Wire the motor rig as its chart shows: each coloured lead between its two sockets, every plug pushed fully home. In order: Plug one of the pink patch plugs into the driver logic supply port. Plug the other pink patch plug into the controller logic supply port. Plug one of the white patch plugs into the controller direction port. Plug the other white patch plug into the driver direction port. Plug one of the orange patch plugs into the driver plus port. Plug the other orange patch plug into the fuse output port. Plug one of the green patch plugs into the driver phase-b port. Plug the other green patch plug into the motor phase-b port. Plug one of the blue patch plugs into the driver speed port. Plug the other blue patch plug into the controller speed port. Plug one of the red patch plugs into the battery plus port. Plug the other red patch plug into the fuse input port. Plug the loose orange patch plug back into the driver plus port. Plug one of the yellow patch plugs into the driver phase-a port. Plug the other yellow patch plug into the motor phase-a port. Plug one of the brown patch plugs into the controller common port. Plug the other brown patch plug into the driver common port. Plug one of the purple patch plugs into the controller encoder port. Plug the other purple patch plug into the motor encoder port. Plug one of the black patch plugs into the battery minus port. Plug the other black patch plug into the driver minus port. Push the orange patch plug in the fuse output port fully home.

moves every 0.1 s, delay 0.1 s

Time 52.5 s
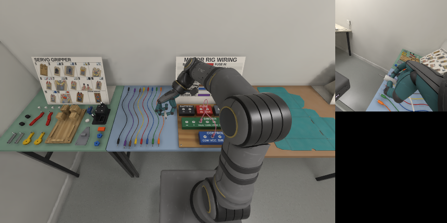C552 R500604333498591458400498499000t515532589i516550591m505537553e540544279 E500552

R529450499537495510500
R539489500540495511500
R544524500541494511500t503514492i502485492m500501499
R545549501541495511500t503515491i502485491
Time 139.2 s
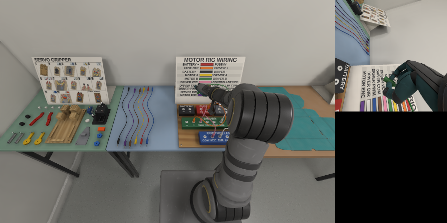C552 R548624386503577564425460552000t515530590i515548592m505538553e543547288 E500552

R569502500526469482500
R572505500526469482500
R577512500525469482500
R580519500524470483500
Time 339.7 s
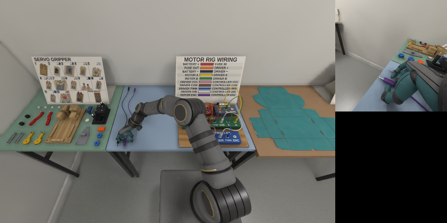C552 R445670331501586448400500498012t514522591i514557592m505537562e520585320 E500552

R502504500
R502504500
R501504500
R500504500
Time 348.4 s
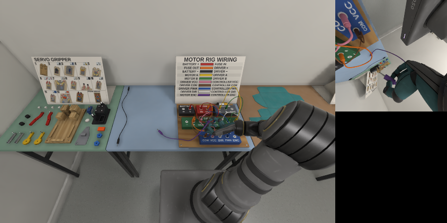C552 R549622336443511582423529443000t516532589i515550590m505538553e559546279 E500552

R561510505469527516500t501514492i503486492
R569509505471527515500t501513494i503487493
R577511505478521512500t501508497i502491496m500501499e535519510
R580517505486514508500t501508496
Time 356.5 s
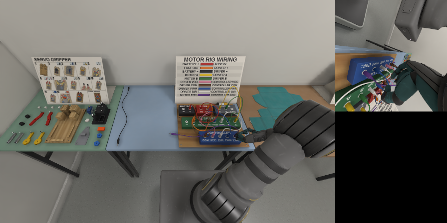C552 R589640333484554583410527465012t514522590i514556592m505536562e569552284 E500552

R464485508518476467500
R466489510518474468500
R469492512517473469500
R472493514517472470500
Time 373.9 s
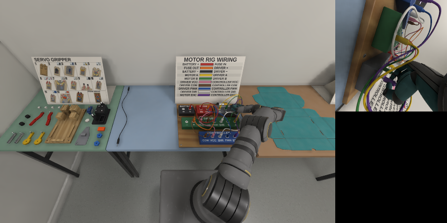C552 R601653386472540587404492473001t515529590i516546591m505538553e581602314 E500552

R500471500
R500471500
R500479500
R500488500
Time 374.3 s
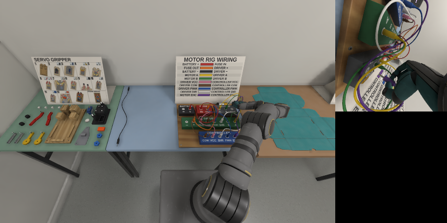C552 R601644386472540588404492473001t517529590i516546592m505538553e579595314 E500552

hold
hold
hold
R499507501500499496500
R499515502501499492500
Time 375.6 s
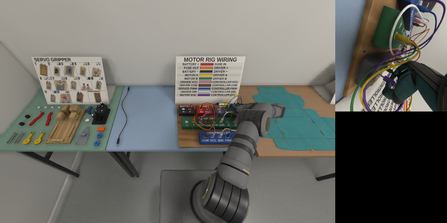C552 R601653387477542588404506473001t516529590i516546592m505538553e576596316 E500552

hold
R500501500
R500503500
R500505500
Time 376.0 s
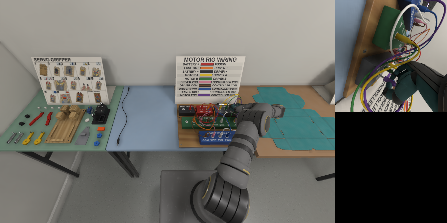C552 R601653387477542588404506473001t516529590i516546592m505538553e576596316 E500552

R500506500
hold
hold
hold
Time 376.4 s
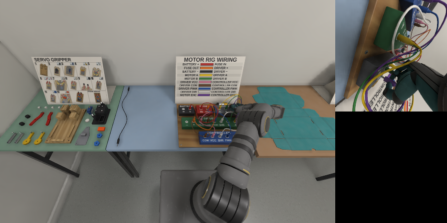C552 R601654387477541588404506472001t515529590i516546592m505538553e577597316 E500552

R500499501
R500493501
R500485501
R500477500
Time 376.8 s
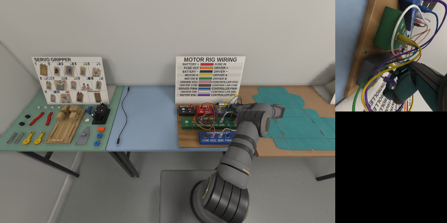C552 R601653387477542588404506473001t515529590i516546592m505538553e577596316 E500552

R500472500
R500472500
R500479500
R500487500
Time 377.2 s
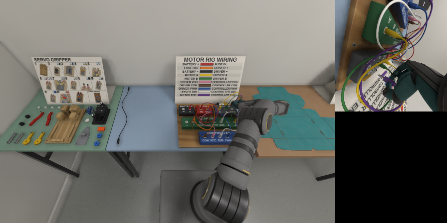C552 R601645387477542588404506473001t516529590i516546592m505538553e575592316 E500552

hold
hold
hold
hold
R500508499
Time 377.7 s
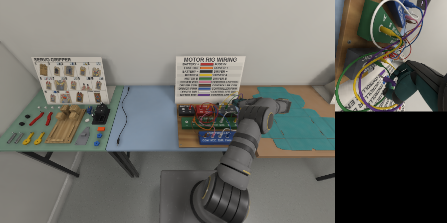C552 R601643387477542588404506473001t516529590i516546592m505538553e575590315 E500552

R501517498
R501524497
R501526498
R501522498
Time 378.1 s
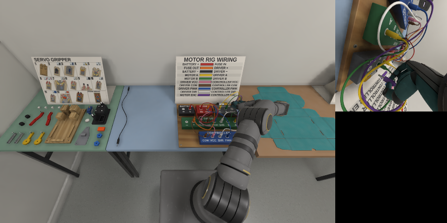C552 R601649386477542588404506472001t516529590i516546592m505538553e576593316 E500552

R501516499
hold
hold
hold
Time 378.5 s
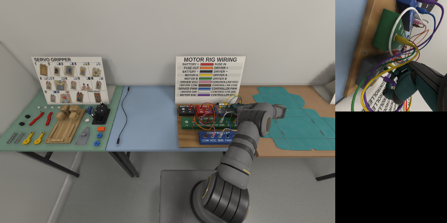C552 R601653386477542588404506472001t516529590i516546592m505538553e577596316 E500552

hold
R499500500
R499501500
R499502501
R500504501
R501505501
R502505500
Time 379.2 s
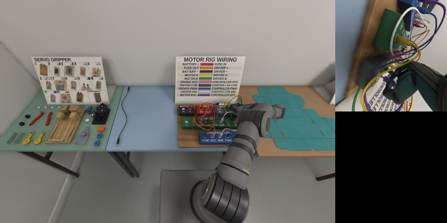C552 R601654386477542588404506472001t516529590i516546592m505538553e577597316 E500552

R501504500
hold
hold
hold
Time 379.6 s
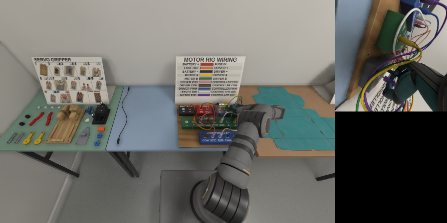C552 R601655386477542588404506473001t516529590i516546592m505538553e577597316 E500552

R501503500496501499500
R501506500493501499500
R500509501490501499500t502518490
R500512501489501499500
R500513501
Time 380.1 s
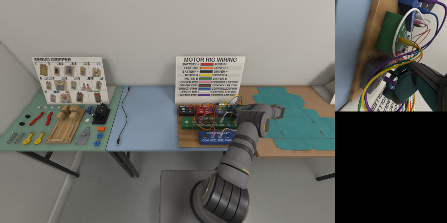C552 R601656386478548585404504473001t515529590i516546591m505538553e577598316 E500552

R501515500
R501514500
hold
hold
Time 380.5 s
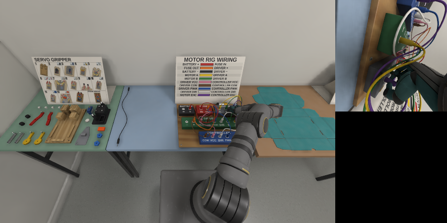C552 R602658387479552583404504473000t514529589i516546591m505538553e577599317 E500552

hold
hold
R500506500499498500500t504515492i504485489
R500504500499496500500t502506498i501496496m500499504
R501502500499494500500t501494502i499509500m500498507
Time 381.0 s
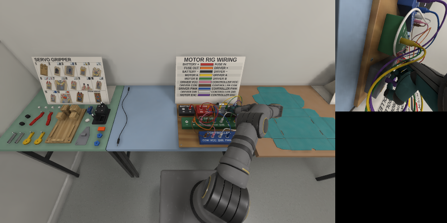C552 R600661385479552583404504473001t513529589i516547591m505538553e575602315 E500552

R501500501499494500500t501489502i498514500m500500506
R500499501500497500500t501489501i498515500m500500503
R499498501501501500500t501491500i499510500m500500503
R499498501501504500500t500497500i499503500m500500503
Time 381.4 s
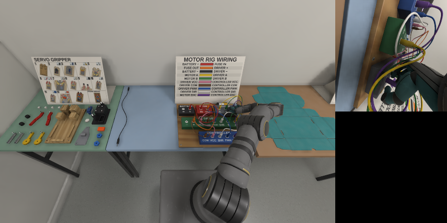C552 R602659386474553581405503468017t514519590i514560591m506537558e579603315 E500552

R499498500500506500500i500499500m500500504
R500494497m499500505
R501489492m499501505
R503476486m499501505
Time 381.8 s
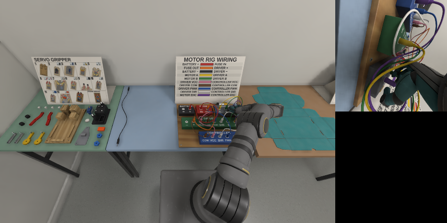C552 R602657385479553582404503473019t514517591i514561591m505536563e577598316 E500552

R503462481m500501500
R492449480496501499500m500500498
R476444481492501499500m501500498
R453451482488501498500
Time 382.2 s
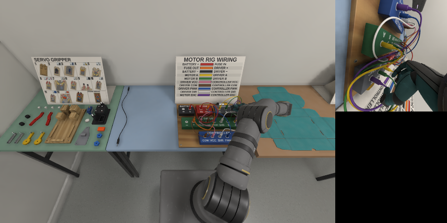C552 R600644380480555581403503474019t514518591i514561591m505537563e571585316 E500552

R436464481485501498500
R423477480483502498500
R417486480482502498500
R415490480480502498500e438458473
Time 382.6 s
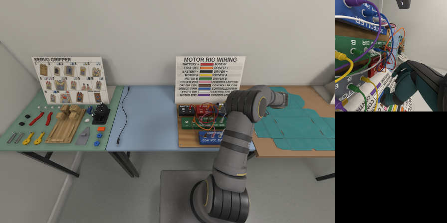C552 R583636374483566573403502476019t514518591i514561591m506537563e557571314 E500552

R414492480479502498500e444463468
R414492480478502498500e450468464
R414492481478502498500
R415492481477502497500
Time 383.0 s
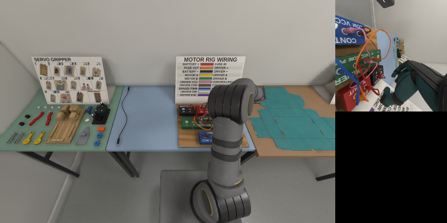C552 R557633368487581558402500478019t514518591i514561591m506537563e539558304 E500552

R416493481476503497500
R416494481476503497500
R416497481476503497500
R415500482476503497500
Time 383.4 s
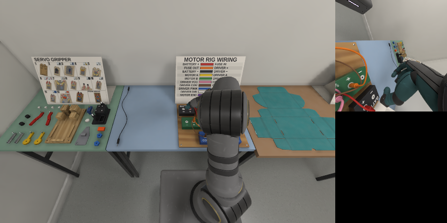C552 R527632360492594533402498482019t514518591i514561591m506537563e528550290 E500552

R415504483476503497500
R415507483476503497500e469510499
R416510483476503497500e465516504
R416513483476503498500
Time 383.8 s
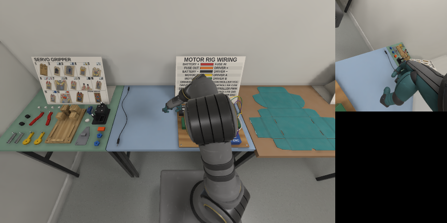C552 R501633354497600508401498486019t514518591i514561591m506537563e519552288 E500552

R417514484477503498500
R416515484477503498500
R417515483478503498500
R417515483479503498500
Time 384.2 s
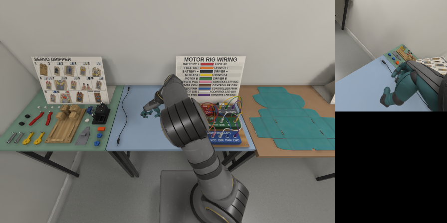C552 R478637349499599486401498489019t514518591i514561591m506537563e511557291 E500552

R417516483480503498500
R418518483481503498500
R420523483482503498500
R429536483483503499500
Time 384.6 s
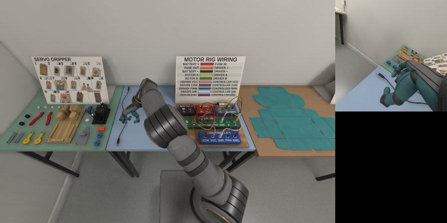C552 R449643343502593463400500493019t514518591i514561591m506537563e499572297 E500552

R441548483485503499500
R461556486488503500500
R479557489492502500500
R492547493
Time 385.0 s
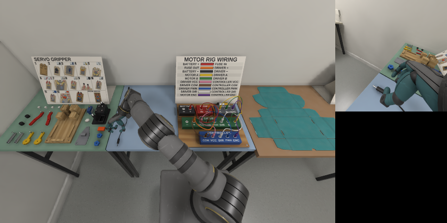C552 R434658337503586449400501495019t514518591i514561591m506537563e494588302 E500552

R499535496
R501520498
hold
R501503500
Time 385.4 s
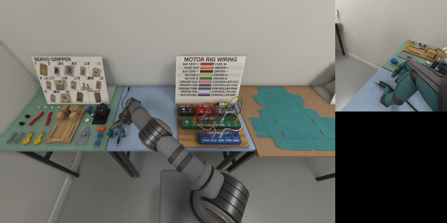C552 R433667336503585448400500495019t514518591i514561591m506537563e493594303 E500552

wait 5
R502499501
hold
hold
R502507496500499500500t501505500i501495500
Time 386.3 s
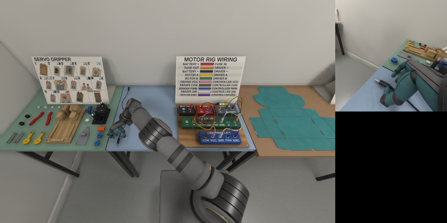C552 R433668336502586448400500496019t514518591i514561591m506537563e493594303 E500552

R502515492500498500500
R502517491
R502514494i500495501
Rt500502500
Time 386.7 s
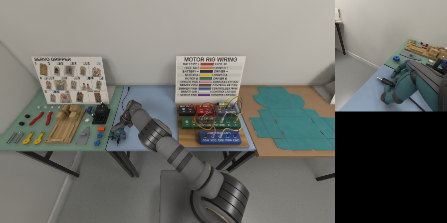C552 R434672334503586448400500494012t514522591i515556591m506537563e492595303 E500552

Ri500495500
Rt500503500i501495500
R501502500t500503500i501495500
R501498500t500504500i501495500
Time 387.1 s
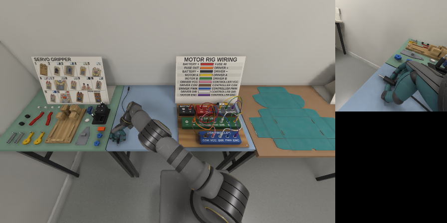C552 R434672334503586448400500494007t515524590i515551592m506537563e492596303 E500552

R501493500i500495500
R501484500t499503500i500495500
R501477500t500501499i500498498m500500499
R501479500t500504497i501496496m500500497
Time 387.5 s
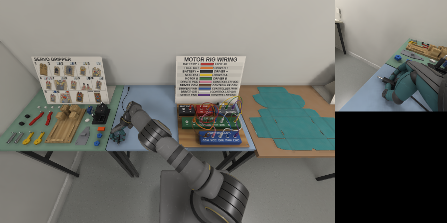C552 R434671334503586448400500494003t515526591i515547593m506537563e492594303 E500552

Rt501503498i501497497
Rt501505498i501495498m500500497
Ri501496499m500500497
hold
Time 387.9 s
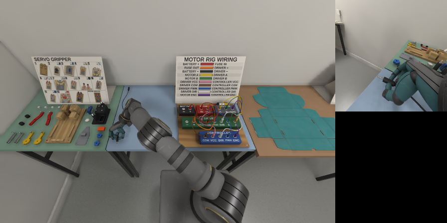C552 R434666334503586448400500494003t515526590i516546591m506537560e492591302 E500552

Rm500500497
R501497500t500506498i500495497
R501486500t501508497i501492496m500500497
R503471501t501509496
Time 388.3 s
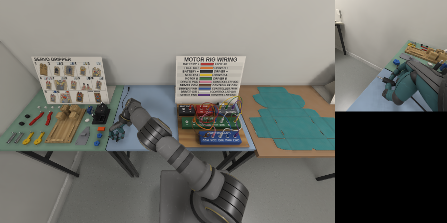C552 R434666334503586448400500494002t515527590i515546591m506537556e493591302 E500552

R512454502500500501500t501509496i502491495m500500498
R524442503500501504500m500500498
R539438505501507512500m500501498e522443485
R551440506502513521500t501511495i500490494e533437483
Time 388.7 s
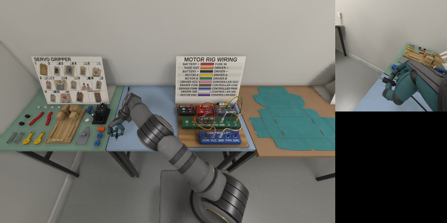C552 R436655334502586449400499494002t515527590i517546592m506537554e494583300 E500552

R558447507506519527500t502513494i501488493e541436480
R559454507511523529500t503515493i501487491
R556460508517525527500t503516491i501485490
R552464510522527523500t503518490i503484489
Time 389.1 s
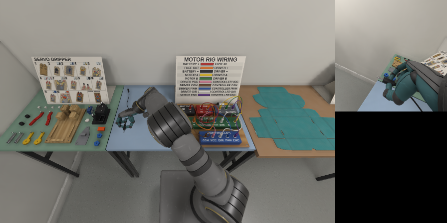C552 R453636337468585458405471513002t515528590i516546591m506538553e509559292 E500552

R547467512526527518500t503519489i504484488
R544470516529527514500
R540471519531527509500
R537472523532527505500
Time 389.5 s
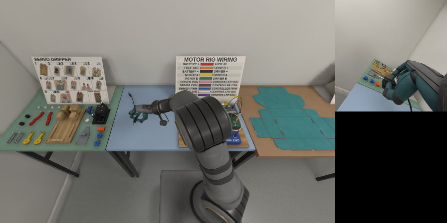C552 R466625342443582495420446527001t515528590i516546591m506538553e523548282 E500552

R534472527533526500500t502516491i503485490
R533473530534526497500t503518490i504483488
R533473533533526493500
R535475536532527490500
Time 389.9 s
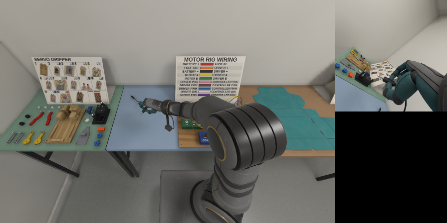C552 R477616352447575540429435527001t515528590i516546591m506538553e535543274 E500552

R537477538530528486500
R540482539527529482500
R543490538522530478500
R545500536517530474500
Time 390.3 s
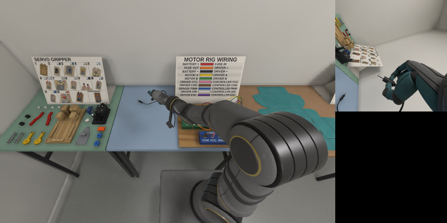C552 R487610363470563571428436527001t516528590i516545591m506538553e539542270 E500552

R547512531510529471500
R548522527504528468500
R550530522497527467500
R551536520492525467500
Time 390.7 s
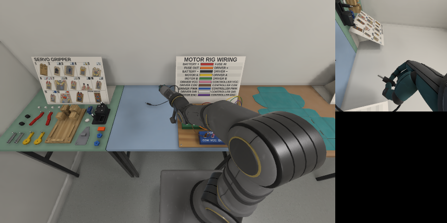C552 R505612375517554582422456545001t516528590i516545591m506538553e536543272 E500552

R553543523488523470500e460511524
R552549527487519474500
R543554528490514482500
R530556525
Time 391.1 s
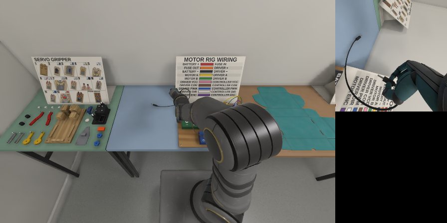C552 R522626382551552568426487566001t516528590i516545591m506538553e523547281 E500552

R518550517497503496500
R509541509
R504526503
Rt501514492i503487491
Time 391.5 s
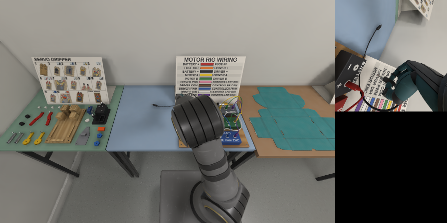C552 R528641386558552563429494570001t516528590i516545591m506538553e515555291 E500552

Rt501510495i502490494m500500499
Rt501508496i502492495
hold
hold
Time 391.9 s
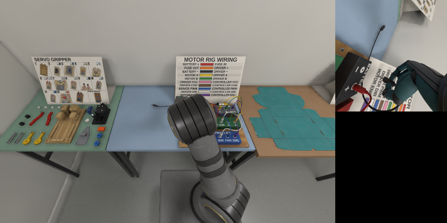C552 R528643386557552564428494570002t516527590i517546592m506538552e515556292 E500552

hold
hold
hold
hold
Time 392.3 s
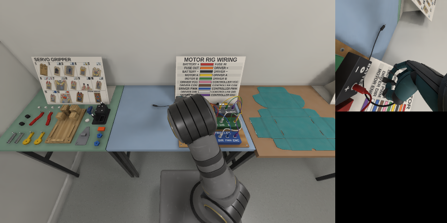C552 R528643386557552564428494570002t515527590i520546592m506538552e515556292 E500552

hold
hold
hold
R500508501504500500500
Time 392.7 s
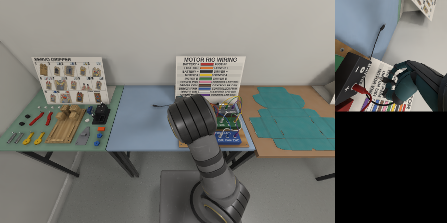C552 R528643386557552564428494570002t515527590i520546592m506538552e515556292 E500552

R500516502507500500500
R500523503510500499500
R500525502511500499500
R500521501509500499500t503509496i498491494m500500501
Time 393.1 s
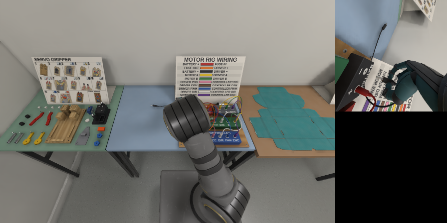C552 R528648387558547567428489569002t515527590i520545592m506538552e510562297 E500552

R500515500
hold
R501503500
Ri501492496
